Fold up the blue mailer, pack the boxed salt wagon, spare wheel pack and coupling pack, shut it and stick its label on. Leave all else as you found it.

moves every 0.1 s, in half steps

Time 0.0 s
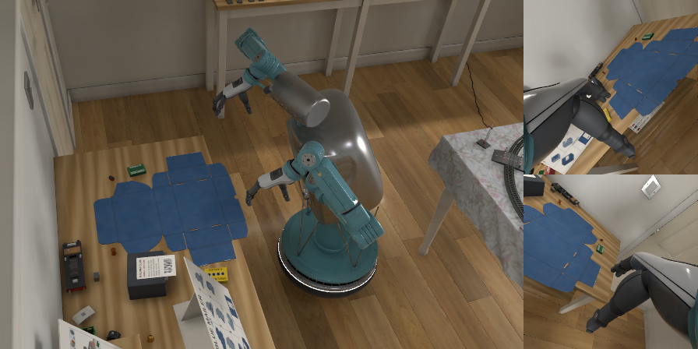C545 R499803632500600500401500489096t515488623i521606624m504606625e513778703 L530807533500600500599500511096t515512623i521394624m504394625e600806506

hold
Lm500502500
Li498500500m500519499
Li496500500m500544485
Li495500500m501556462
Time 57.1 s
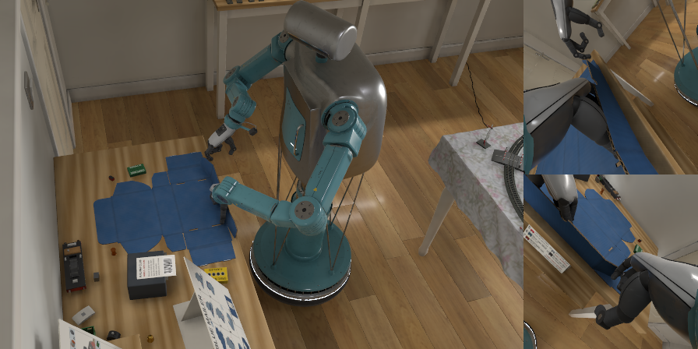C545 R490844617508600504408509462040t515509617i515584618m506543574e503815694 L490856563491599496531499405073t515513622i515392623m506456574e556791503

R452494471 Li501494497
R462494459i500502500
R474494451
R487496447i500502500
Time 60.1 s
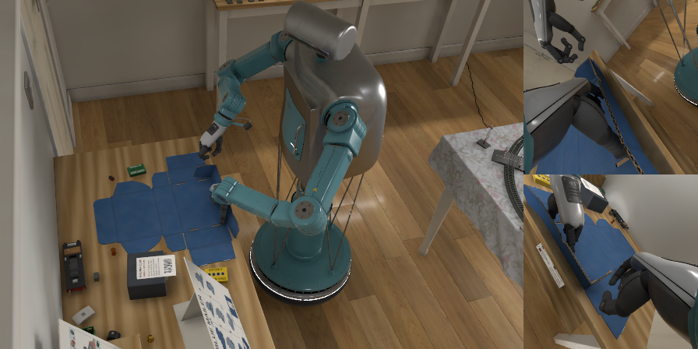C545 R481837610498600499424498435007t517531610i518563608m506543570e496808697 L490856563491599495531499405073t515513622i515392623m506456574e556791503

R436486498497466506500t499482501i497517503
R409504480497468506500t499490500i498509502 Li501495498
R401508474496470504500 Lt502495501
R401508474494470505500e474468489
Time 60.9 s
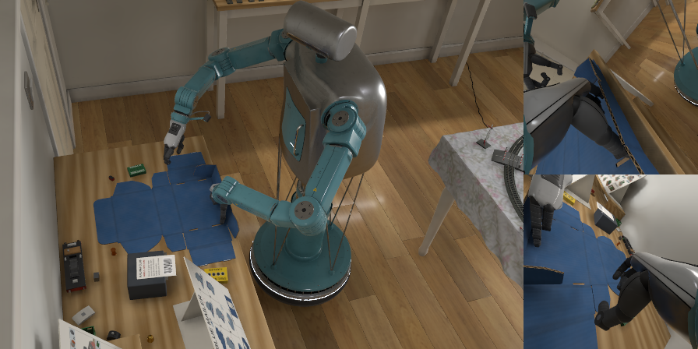C545 R449837603493599492460490409033t516513609i515580610m506543574e487795695 L490856563491599495531498405074t515513622i515392623m506456574e556791503

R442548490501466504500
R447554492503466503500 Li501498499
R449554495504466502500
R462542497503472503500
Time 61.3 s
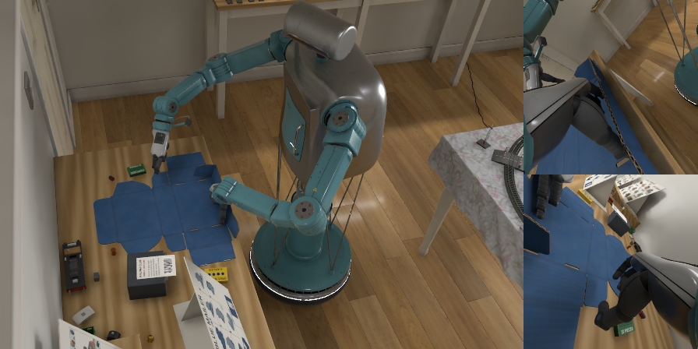C545 R435848601493599492487491401033t516513609i515580610m506543574e485795683 L490856563491599495531499405074t515513622i515392623m506456574e556791503

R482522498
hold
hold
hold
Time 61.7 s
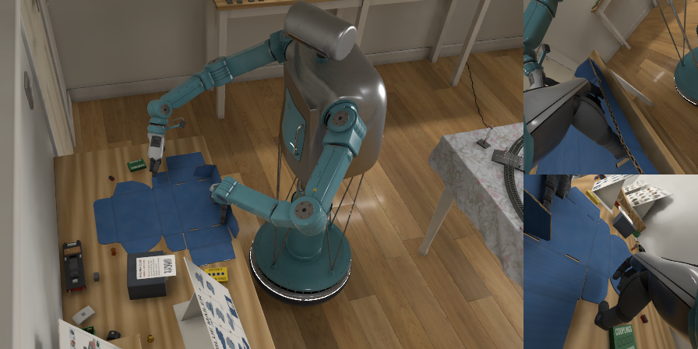C545 R433851601493599492493491401033t516513609i515580610m506543574e485795679 L490856563491599496531499405074t515513622i515392623m506456574e556791503

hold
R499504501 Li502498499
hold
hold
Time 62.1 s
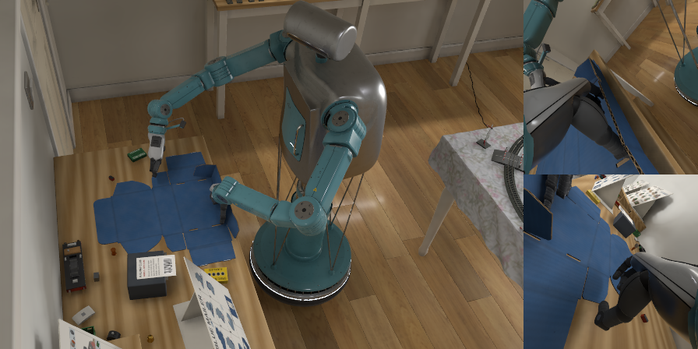C545 R433851601492599492493491401033t516513609i515580610m506543574e485795679 L490856563491599496531499405074t515513622i515392623m506456574e556791503

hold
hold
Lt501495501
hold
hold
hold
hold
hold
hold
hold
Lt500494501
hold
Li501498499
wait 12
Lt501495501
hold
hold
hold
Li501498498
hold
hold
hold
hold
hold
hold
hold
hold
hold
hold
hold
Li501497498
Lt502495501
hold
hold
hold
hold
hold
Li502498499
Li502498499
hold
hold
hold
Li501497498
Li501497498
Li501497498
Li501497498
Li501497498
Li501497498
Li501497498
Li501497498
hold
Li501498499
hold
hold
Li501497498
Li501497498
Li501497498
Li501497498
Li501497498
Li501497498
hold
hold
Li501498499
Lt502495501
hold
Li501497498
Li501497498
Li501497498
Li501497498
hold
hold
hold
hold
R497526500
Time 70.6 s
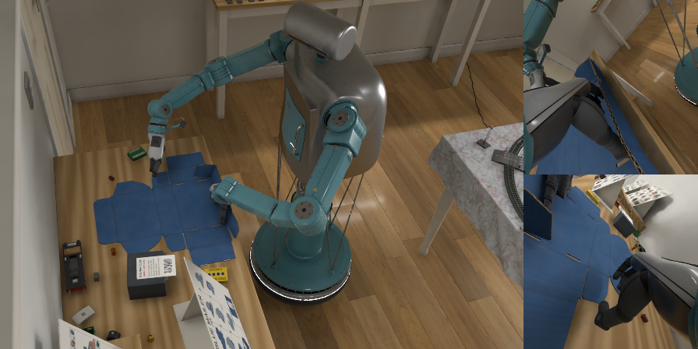C545 R433851601492599492493491401033t516513609i515580610m506543574e485795679 L490856563491599496531499405074t515513622i515392623m506456574e556791503

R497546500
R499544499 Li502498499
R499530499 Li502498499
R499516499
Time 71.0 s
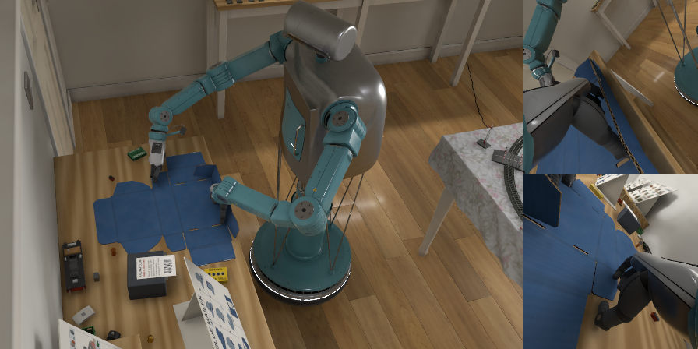C545 R434858601493599492493491401033t515513609i515580610m506543574e486798676 L490856563491599496531499405074t516513622i515392623m506456574e556791503

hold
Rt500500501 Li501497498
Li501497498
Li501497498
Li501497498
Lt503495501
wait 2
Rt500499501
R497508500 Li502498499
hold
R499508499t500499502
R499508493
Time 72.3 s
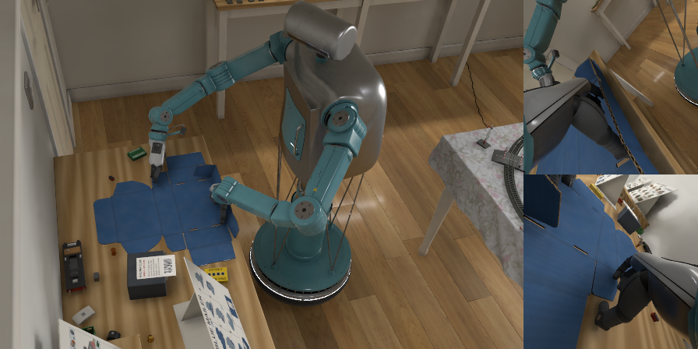C545 R434858601492599492493492401033t515513609i515580610m506543574e486798676 L490856563491599496531499405074t516513622i515392623m506456574e556791503

R501508486
R504508483 Li501498498
R504508483t500501501
R504508486t501501500
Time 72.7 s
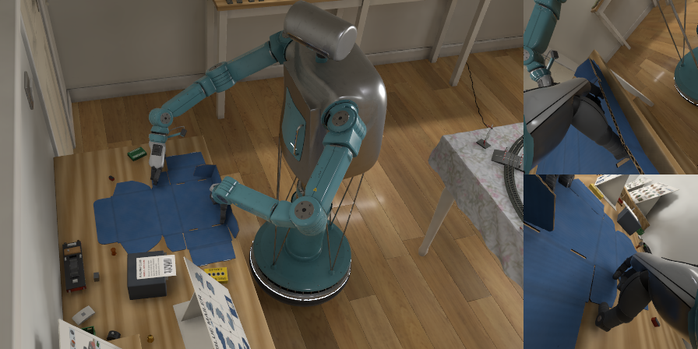C545 R434858598492599492493492401035t514512610i515580610m506543574e486797674 L490856563491599496531499405074t516513622i515392623m506456574e556791503

R502508490
Rt502502500
hold
Rt502503500
Rt503503499
hold
Rt503504499 Li501497498
Li501497498
Rt503504499 Li501497498
Li501497498
Rt504504499 Li501497498
R503504492t504504499 Li501497498
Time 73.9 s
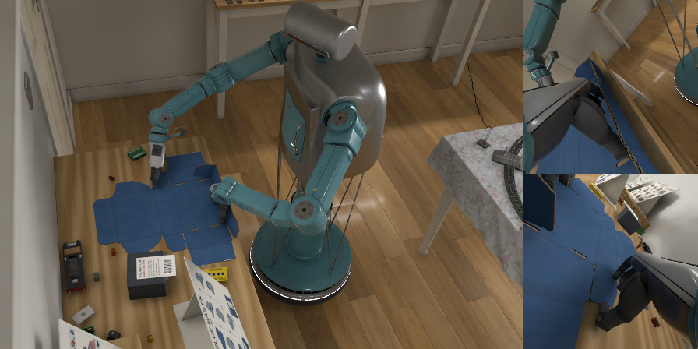C545 R434858598492599493493492401034t514512609i515580610m506543574e486797674 L490856563491599496531499405074t516513622i515392623m506456574e556791503

R503496492 Li502497498
R503490492496500498500t504504499 Li502497498
R503482489 Li502497498
R505478487493500498500 Li501497498
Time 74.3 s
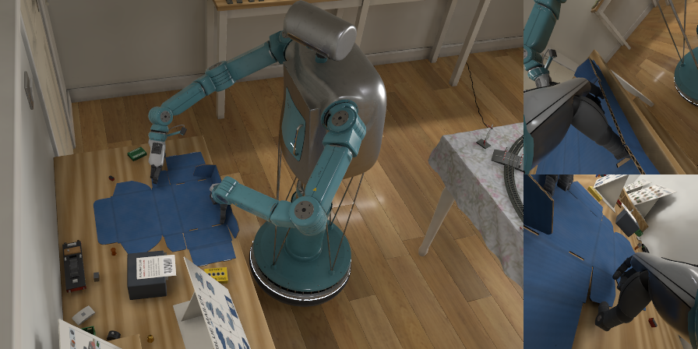C545 R434856598492599491493491401034t515513610i515580610m506543574e486797675 L489856563491599496531499405074t516513622i516392623m506456574e556791503

R505474485490500498500t505504498 Li501497498
R506474483486500499500t505505498 Li501497498
R508472482483500499500t506505498 Li501497498
R510472478480500499500 Li501497498
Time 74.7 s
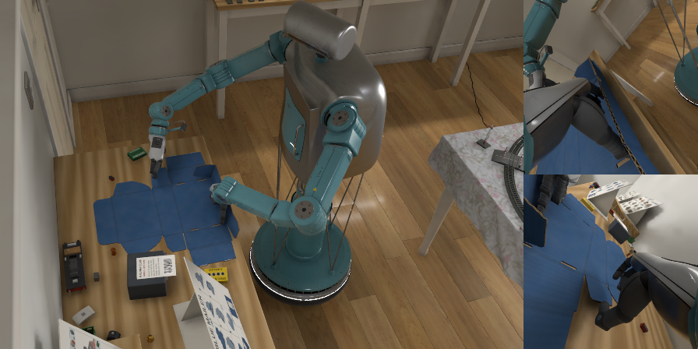C545 R435849596492598481494480402032t516514608i515580610m506543574e486797679 L489856563491599496531499405074t516513622i515392623m506456574e556791503

R510474475477502499500 Li501497498
R510478475476502500500t504503500 Li501497498
R510480472476500500500e511516509 Li502497498
R511488468479500500500t503501501e508514500
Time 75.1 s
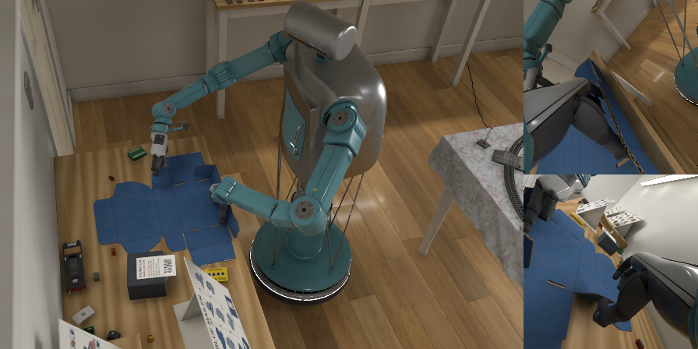C545 R437843591491593465494465407030t520516608i515580610m506543574e488800681 L490856563491599496531499405074t516513622i515392623m506456574e556791503

R507492464483502502500t502500501
R508496458487500501500t500499501 Li501498499
R507504454
R507510454t498499501
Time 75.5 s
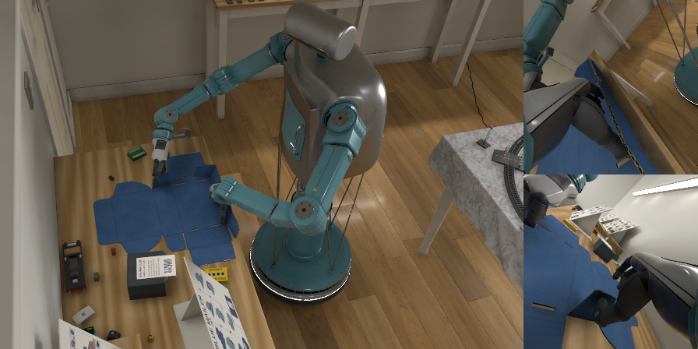C545 R439843582491590458494458410032t520515609i515580610m506543574e489802676 L490856563491599496531499405074t516513622i515392623m506456574e556791503

R509510454t498499501
R511514458t497499501
R509520459
R509528465t498499500
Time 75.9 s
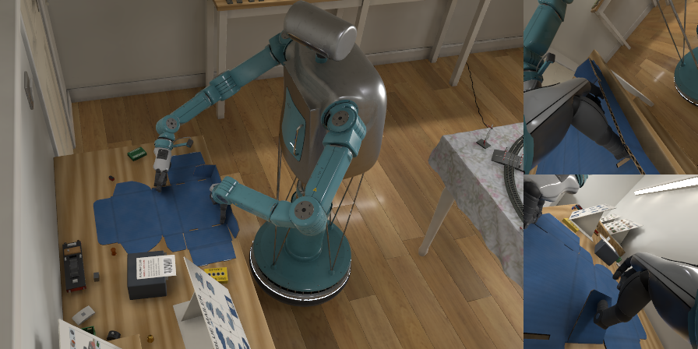C545 R441846573491590458494458410033t517514610i515580610m506543574e490802668 L490856563491599496531499405074t516513622i515392623m506456574e556791503

R506532471
R504534478t499499500
R502532482 Li502498499
R501526489
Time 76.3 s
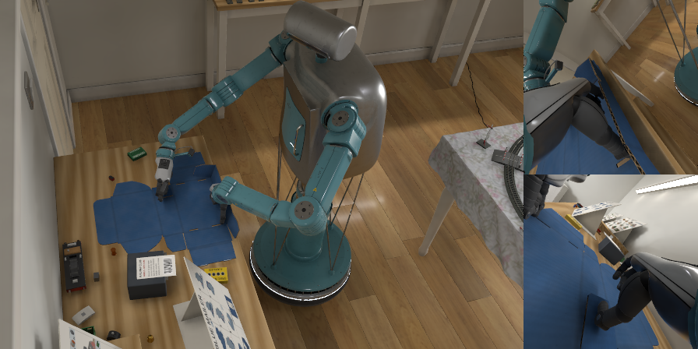C545 R442852568491591458494458409034t516513610i515580610m506543574e493803660 L489856563491599496531499405074t516513622i515392623m506456574e556791503

R500514494 Li502498499
R499506499
hold
Rt501500500 Li502497498
Li502497498
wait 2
Rt502500500
Li502498499
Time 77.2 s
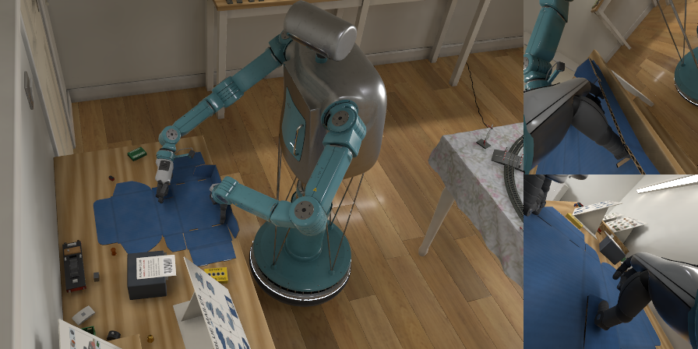C545 R443853568491591459494458409033t516514609i515580610m506543574e493803659 L489856563491599496531499405074t516513622i515392623m506456574e556791503

R496500501501502499500t501497504i500503504 L501526499500500494500t500486505i500502501
R492478512505504493500t499492512i500508512 L492504497503500489500t500483503i500509502
R485456525508506488500t500486515i500513514 L481480491507500480500t500480497i500513502
R486450529512508489500t499483510i500516510 L470456484509498481500t499486498
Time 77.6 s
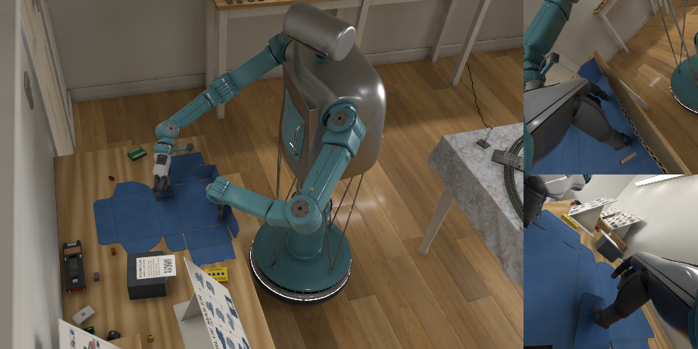C545 R440847572494593463489463408049t516503622i515592623m506543574e491801663 L487853562500600499531499405052t516496623i516403625m506456574e553791504

R492456526515510492500t502484503i500513503e471468540 L463444477508496485500t499492493i500511499
R499466523514514495500t501487499i501508500 L457454455504492496500t499497494i499512490
R503472521514516495500t501492499i501506498 L451466437501488507500t500496494i500513485e496476493
R510474517514516495500t498496500 L449472422498484513500t500495491i500505493
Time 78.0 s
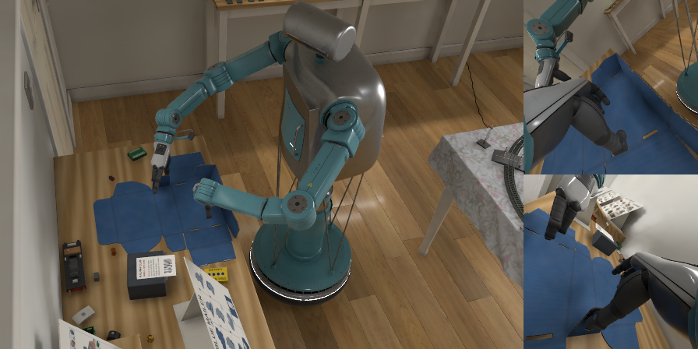C545 R440840577495596473479472406069t517489623i515603624m506543574e486795672 L479844554502600502536501407039t515491617i515417617m506456574e550786504

R518476514514516495500 L447472421498484513500t500496494i500502495
R532488506513518496500i500501500 L447478424498484513500t500491495i501506499m500500499
R545494499510520496500 L447486424498484513500t500499498i500502497m500501500
R551496500510520496500 L450508430501484510500t500496499i500502501m500500499
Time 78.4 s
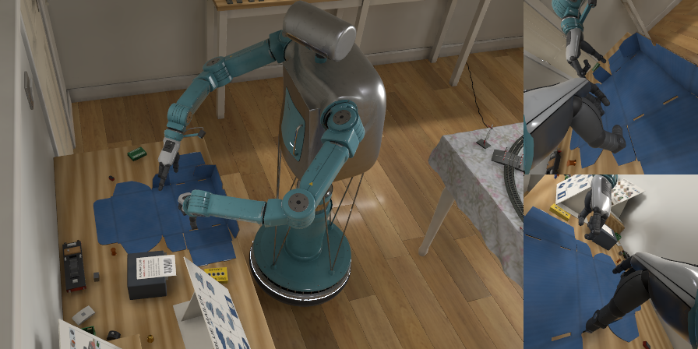C545 R448837579494598484465482408072t516488623i516606624m506543574e484793676 L466839535492600501548505413030t516484610i516422612m506457574e549784504

R554498500510520496500 L454532437503484506500t500494498i500505500m500500497
R552498498509522495500 L456556440503482503500t500502500i500499499m500499500
R550496498509522495500 L460564444503482503500t500504500m500500501
R547498498510520496500 L478546466501488501500
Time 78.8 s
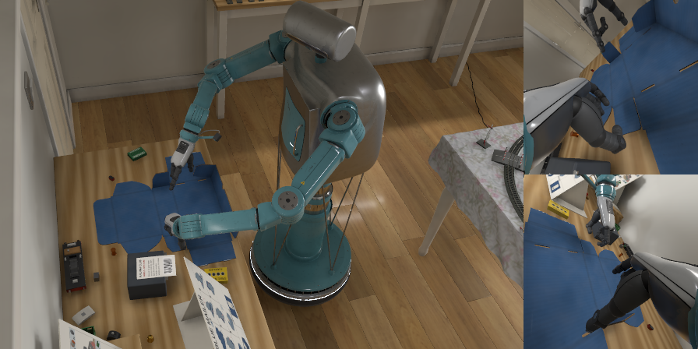C545 R459836579495599491450490414071t516488623i516605624m506543574e485795676 L457850523490599503558509419031t515485610i516421611m506456574e542788510

R547500498510520496500 Li500498499
R543504499510518496500
R537510499507514496500e505504485 L500502500
R528516499506510497500
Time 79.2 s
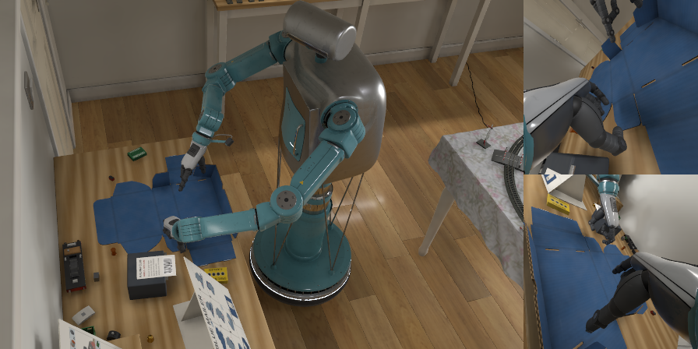C545 R468837579496600498440496420071t516488623i516605624m506543574e487797673 L457851522489599503559509420033t515487609i516420610m506457574e541789512

R521522500504508499500
R514532501
R508538500
R503540500
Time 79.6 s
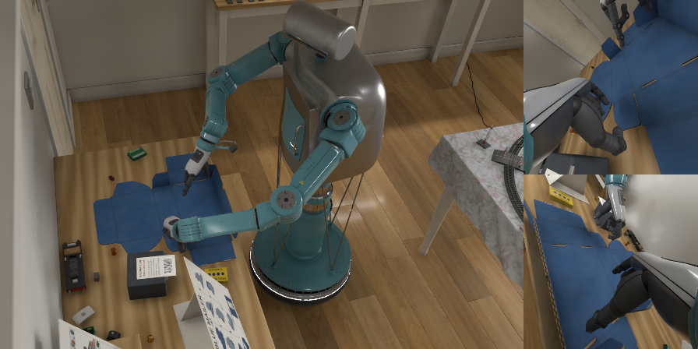C545 R470843579497600499437497422071t516488623i516605624m506543574e489800671 L457851523489599503559508420033t515487609i516420610m506457574e541789512

R501542501
R500542500
R500542500
R500534500
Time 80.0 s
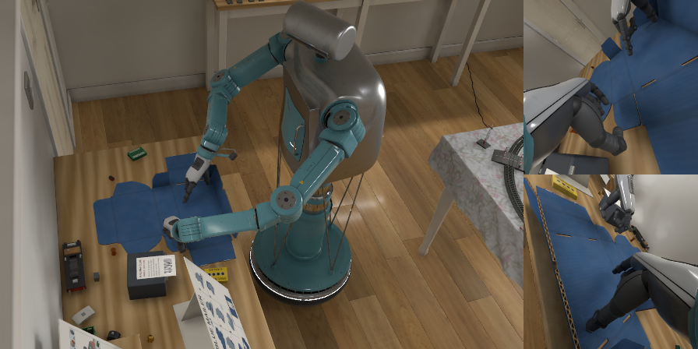C545 R470853579497600499438498422071t516488623i516605624m506543574e491804672 L457851522489599502559508420033t515487609i516420610m506457574e541789512

R500528500
R500524500
R500522500
R501528501
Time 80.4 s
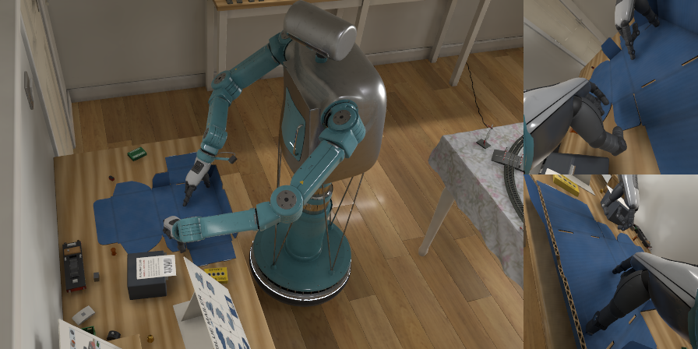C545 R470855578497600499438498422074t515486622i516605624m506543574e492805671 L457851522489599502559508420033t515487609i516420610m506457574e541789512

R501534504
R501534507t502504502
R502534509t502506502
Rt503506502
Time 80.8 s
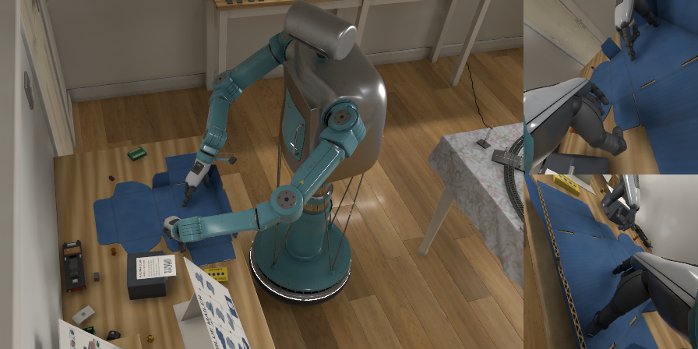C545 R470856578497600500438498422075t513484621i515605624m506543574e493805670 L457851523489599502559508420033t515487609i516420610m506457574e541789512

Rt504507503
Rt504508503
hold
Rt505509503i502500500
L496502498
Rt506510504
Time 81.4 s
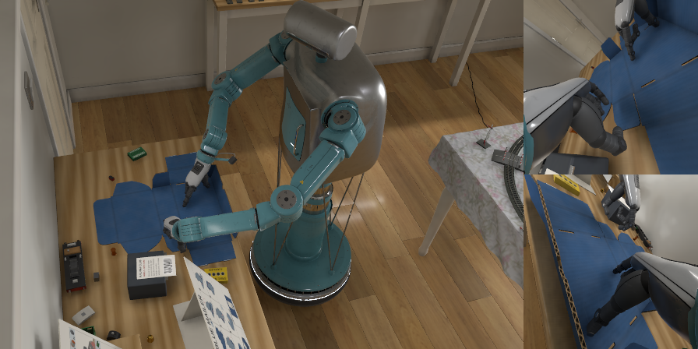C545 R470856578497600500438498422074t514485621i515606623m506543574e493805670 L457851523489599502559508420033t515487609i516420610m506457574e541789512

hold
Rt506510503
Rt506511503
Rt506512503
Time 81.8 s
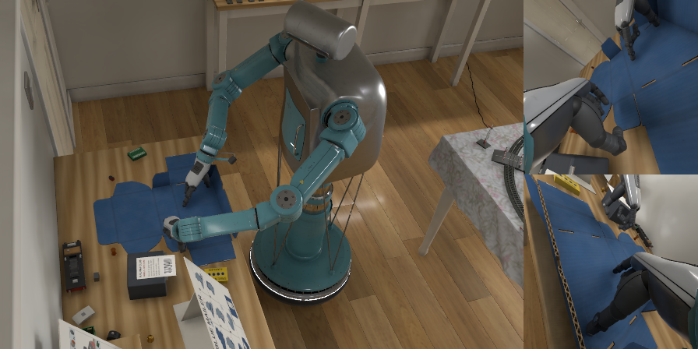C545 R470856578498600500438499422075t514485622i515607623m506543574e492805670 L457851523489599502559508420033t515487609i516420610m506457574e541789512

Rt506513503i501498500
Rt506513503i501496501
Rt506513504i501494502
Rt506513504i501492503
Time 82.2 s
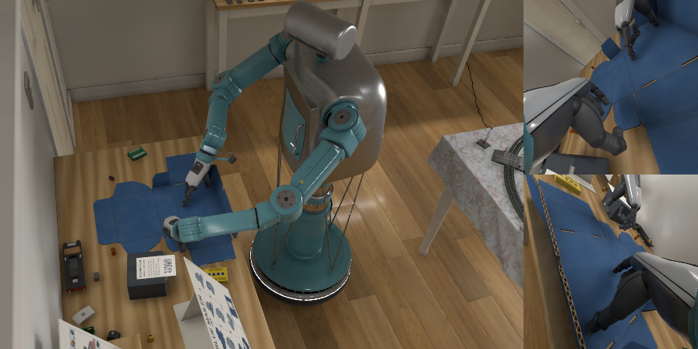C545 R471856578498600501438500421074t515486622i515608622m506543574e492805670 L457851523489599502559508420033t515487609i516420610m506457574e541789512

Rt506514504i501490503
Ri501489503
Rt507516504i502488503
R502534509499502501500i502486504
Rt507517505i502485504
Rt506518505i501485504
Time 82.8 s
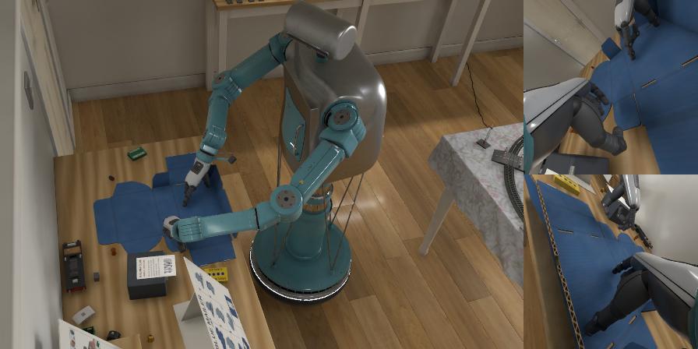C545 R470856578498600500438498422074t515485622i516605624m506543574e492805670 L457851523489599502559508420033t515487609i516420610m506457574e541789512

Rt506519505
hold
Rt506519505
Rt506519505i500486503
Rt506520505
hold
Rt506521505
hold
hold
Rt507521505
Rt507522505
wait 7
Rt507523505
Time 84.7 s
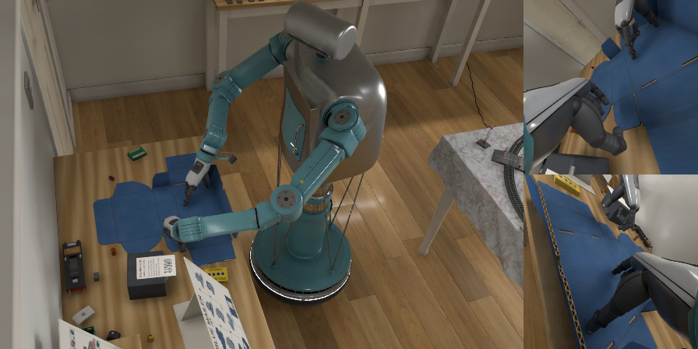C545 R470855578497600500438498421072t515486622i515603624m506543574e492805670 L457851523489599502559508420033t515487609i516420610m506457574e541789512

L497514497
L497536497
L496546498
L497536500
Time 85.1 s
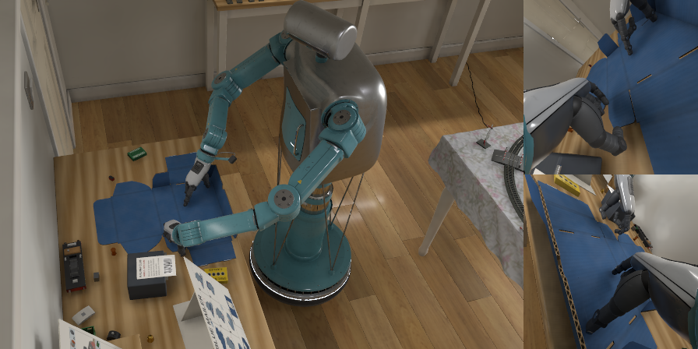C545 R470855578497600500438498421071t515487623i515603624m506543574e492805670 L457856522489599503559509420033t515487609i516420610m506457574e539791515

L497520503
L494510508
L492504512
Rt507523505i500487503 L492504515
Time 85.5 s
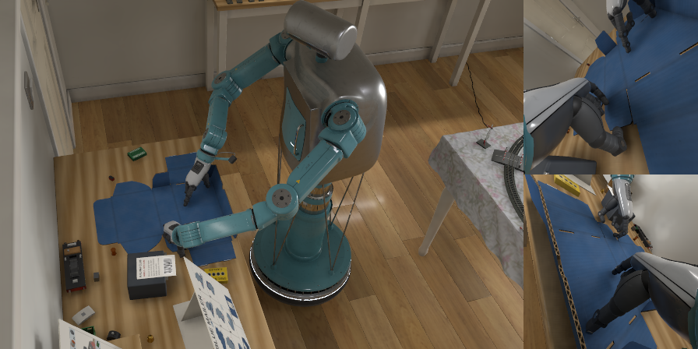C545 R470855578497600500438498421071t515487623i515603624m506543574e492805670 L456858524489599502559508420033t515487609i516420610m506457574e538792516

L494504514
L495504513
L494504511503500500500
Lt502497499
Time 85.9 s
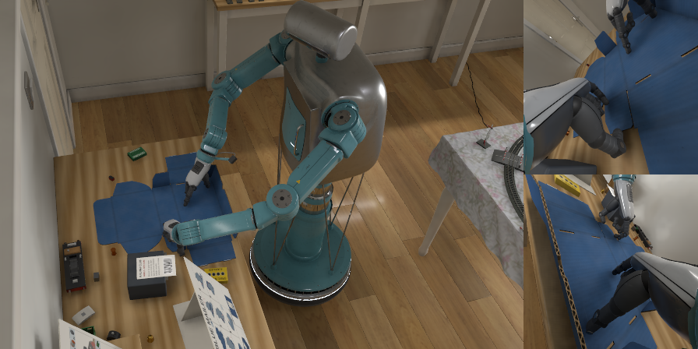C545 R471855578497600500438498421071t515487623i515603624m506543574e492805670 L456858525489599502559508420036t514489610i516420610m506457574e538792516

hold
Ri501487503 Lt503496499
hold
Lt503495498
hold
Lt504495498
Rt508524505 Lt504495498
Lt504495498
Ri502487503 Lt504494498
L495496513
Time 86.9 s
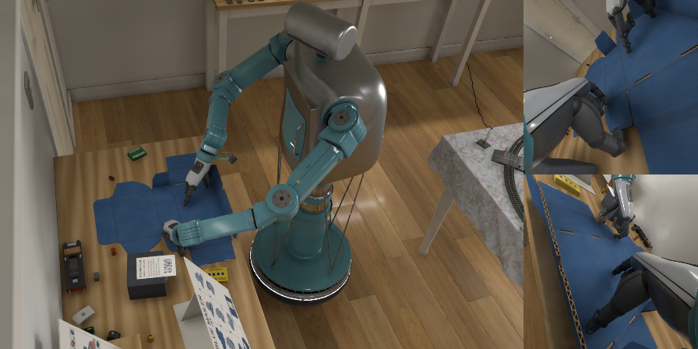C545 R470855578497600500438498421071t515487623i515603625m506543574e492805671 L456858525489599502559508420035t514488610i516420610m506457574e538792516

L495490513504500502500
L494484514e508492488
Re507510505 L494480514506500503500t505494497e508490488
L494476517508500503500t505493497
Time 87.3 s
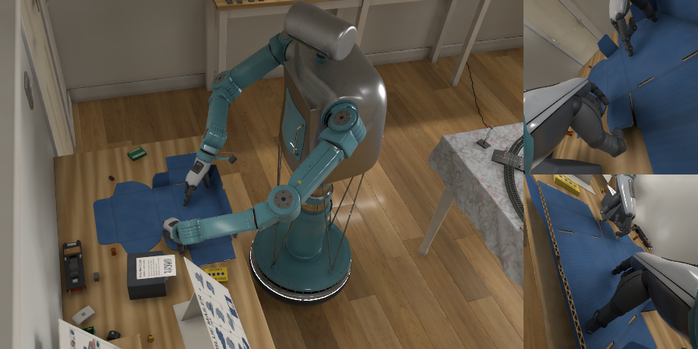C545 R470855578497600500438498421071t515487623i516603625m506543574e492805671 L456855525488599503559510420035t514488610i516420610m506457574e540791514

L492474518511500506500
L493474522514500509500t505494498
L493474525518500511500
Ri501487503 L491476529519500512500
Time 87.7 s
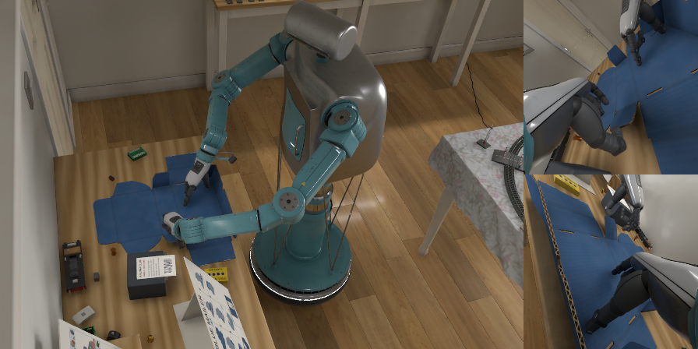C545 R470855578497600500438498422071t515487623i516603625m506543574e492805671 L455848527481598511558520421033t515486608i516420610m506457574e543790511

Rt507525505 L491480529519500512500t505495500
R501536504 L491486532522500512500
L490490533522500512500t505497501
L488498538518500511500t504498502
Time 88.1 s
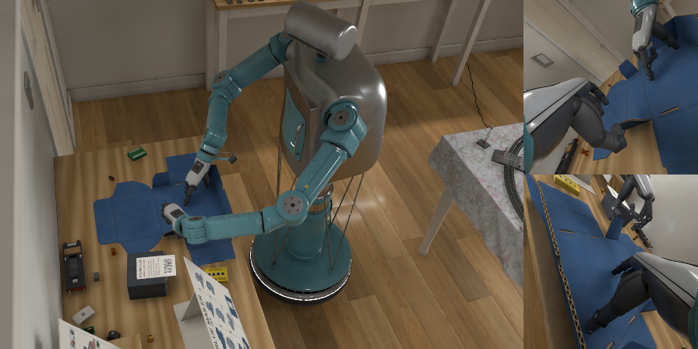C545 R470855578497600500438498422071t515487623i516603625m506543574e492805670 L453841533473593525555536425029t517482607i516420610m506457574e545793511

L487506542512500508500t504501503
L484516545t502504503
L482522546t501507503
L482520546t499508503
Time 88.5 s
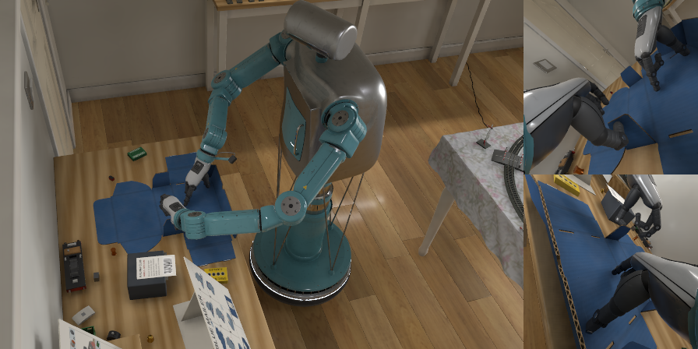C545 R470855578497600500438498421071t515487623i516602625m506543574e492805670 L450842542470591529554541427030t520483609i516420610m506457574e544796514

L482512543t498506502
Ri500487502 L484518539t497504501e490506512
L486526535t497503500e489508515
L489530529e491512519
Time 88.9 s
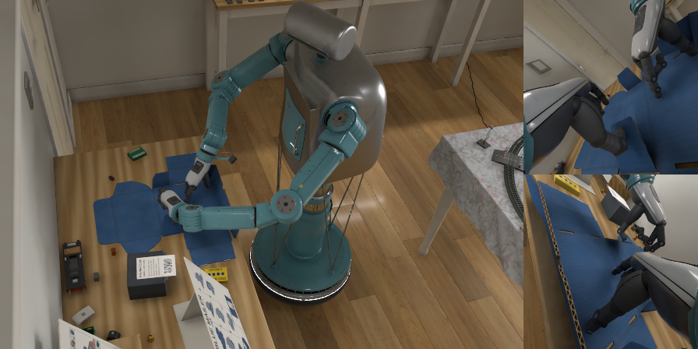C545 R470855578497600500438498421071t515487623i515602624m506543574e492805670 L447845551469591529554542427036t517489611i516420610m506457574e541798517

L490532525e490514522
L492534518t499499499e492514521
Ri501488503 L492532512e492512518
Lt501498499e497506511
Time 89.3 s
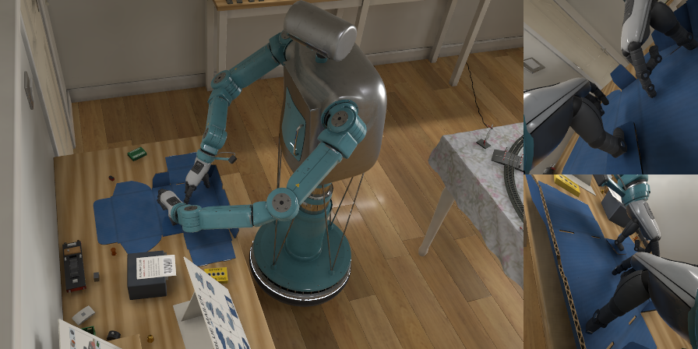C545 R470855578497600500438498421071t515487623i515602624m506543574e492805671 L446851555469591530554542427036t516489610i516420610m506457574e539800521

L497508500
hold
Lt502499500
hold
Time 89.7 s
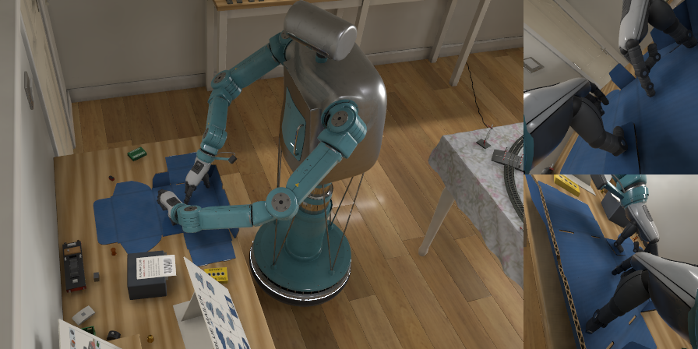C545 R470855578497600500438498421071t515487623i515602625m506543574e492805671 L446852555469591529554542427034t517487609i516420610m506457574e539801522

Rt506525505
L497504497
L496506498
hold
hold
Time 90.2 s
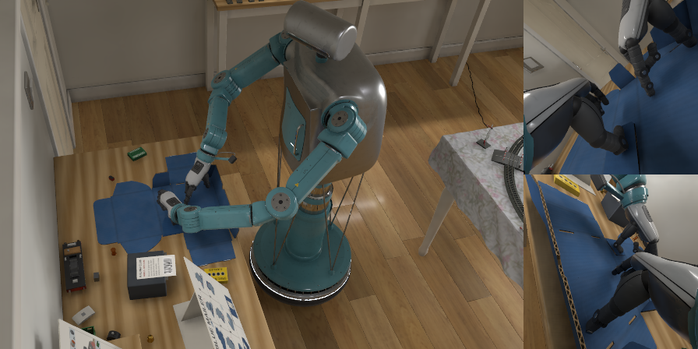C545 R470855578497600500438498421071t515487623i515602625m506543574e492805671 L446852556469591529554542427033t518487609i516420610m506457574e539801522

L497504497
hold
hold
Lt499500500
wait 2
L496488487494502497500t499495497i501504497
L497472473487504495500t500490497i501510497
L500470465485502492500t500488498i501511498
